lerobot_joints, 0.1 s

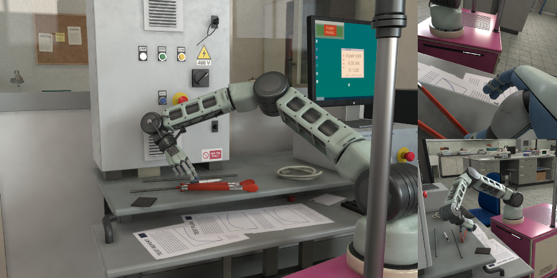R joints 1 58 51 71 160 -109 76, 824 169 776, -13 -47 -87, -96 28 -1, 60, tips 13 3 104, 20 75 105, 5 75 105, -8 34 55, -18 33 50. Camera -286 813 1099, 83 -53 -16, -54 -84 0
{"j1.pos": 1.4, "j2.pos": 57.9, "j3.pos": 50.8, "j4.pos": 70.9, "j5.pos": 159.9, "j6.pos": -109.3, "j7.pos": 75.7, "grip.pos": 74, "thumb_x.pos": 12.8, "thumb_y.pos": 3.1, "thumb_z.pos": 104.2, "index_x.pos": 19.6, "index_y.pos": 75.3, "index_z.pos": 105.4, "middle_x.pos": 5.2, "middle_y.pos": 75.5, "middle_z.pos": 105.1, "ring_x.pos": -8.5, "ring_y.pos": 34.1, "ring_z.pos": 55.5, "little_x.pos": -18.0, "little_y.pos": 32.9, "little_z.pos": 50.1}

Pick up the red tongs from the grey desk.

{"j1.pos": 1.8, "j2.pos": 57.8, "j3.pos": 50.8, "j4.pos": 71.0, "j5.pos": 160.1, "j6.pos": -109.3, "j7.pos": 75.8, "grip.pos": 75, "thumb_x.pos": 12.9, "thumb_y.pos": 2.8, "thumb_z.pos": 104.1, "index_x.pos": 19.5, "index_y.pos": 75.5, "index_z.pos": 105.4, "middle_x.pos": 5.1, "middle_y.pos": 75.6, "middle_z.pos": 105.1, "ring_x.pos": -8.5, "ring_y.pos": 34.1, "ring_z.pos": 55.8, "little_x.pos": -17.8, "little_y.pos": 33.0, "little_z.pos": 49.4}
